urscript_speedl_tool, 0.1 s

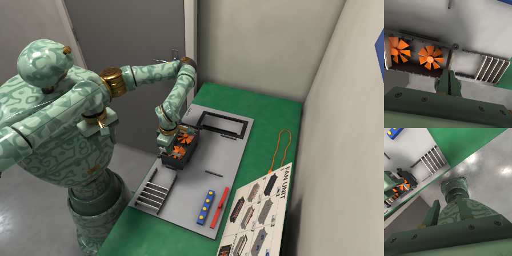R -289 625 547, 1 100 0, -68 1 -73, 40. L -98 794 659, -4 100 0, -37 -1 -93, 2. Camera 918, 0 71 71, 100 1 0

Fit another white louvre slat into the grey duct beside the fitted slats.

speedl(in_tool([0.000, 0.000, 0.000, 0.00, 0.00, 0.00]), a=5) # right
rq_move(163) # right
speedl(in_tool([0.004, -0.217, -0.003, -0.02, -0.06, 0.00]), a=5) # left
rq_move(254) # left
